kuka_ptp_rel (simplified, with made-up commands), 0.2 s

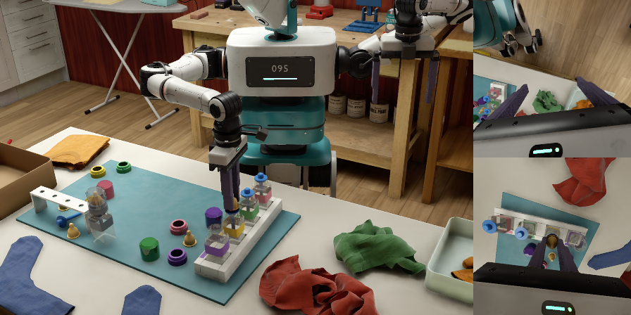R joints 100 19 -94 69 -81 93 -23, 552 -104 161, 0 0 -100, 96 -28 0, 28. L joints 6 120 28 118 -47 101 -141, 288 333 331, 0 0 -100, 0 100 0, 128. Torso joints 327. Base. Camera 1699 81 916, -87 -13 -48, -12 99 -5

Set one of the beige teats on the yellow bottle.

R: PTP_REL {A1 -0.62, A2 0.10, A3 -0.30, A4 0.26, A5 -0.37, A6 -0.69, A7 0.10}
R: GRIP(24.6)
